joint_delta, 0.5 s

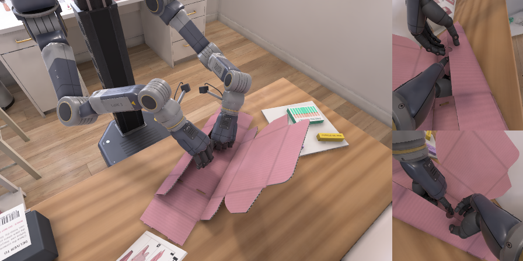R joints 4 61 -43 66 33 -75 13, 640 1 47, 2 2 -100, 90 43 3, 36, tips 17 21 125, 21 72 125, 4 72 125, -13 72 122, -28 74 109. L joints 22 56 -46 63 59 -73 -35, 618 103 -17, 0 -1 -100, -59 81 -1, 0, tips 28 -78 84, 29 -144 96, 5 -40 66, -10 -38 58, -22 -38 55. Torso joints 459. Base. Camera 948 -235 639, -51 38 -77, 57 82 2

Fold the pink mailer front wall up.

R486504499456498533487490t500508499i500500500m500499500l500500500 L494503493484494494498500t500503503i496510510m500500500l501500500 B500500500
